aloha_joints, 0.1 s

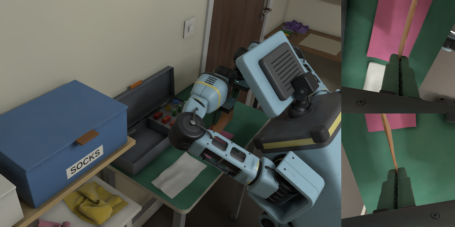R joints 148 35 -84 110 110 -99 -20, 464 -129 145, 5 1 -100, 99 12 5, 2. L joints 148 24 -84 107 110 -98 1, 445 61 145, 5 1 -100, -99 -10 -5, 2. Torso joints 244. Base. Camera -59 1063 966, 47 -66 -59, -79 -62 6
[2.589, 0.414, -1.469, 1.868, 1.927, -1.712, 0.025, 0.02, 2.577, 0.609, -1.473, 1.913, 1.911, -1.732, -0.350, 0.02, 0.244, 0.000, 0.000, 0.000]

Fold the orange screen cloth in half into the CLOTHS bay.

[2.589, 0.415, -1.469, 1.868, 1.928, -1.712, 0.025, 0.03, 2.578, 0.608, -1.473, 1.913, 1.911, -1.733, -0.349, 0.03, 0.244, 0.000, 0.000, 0.100]
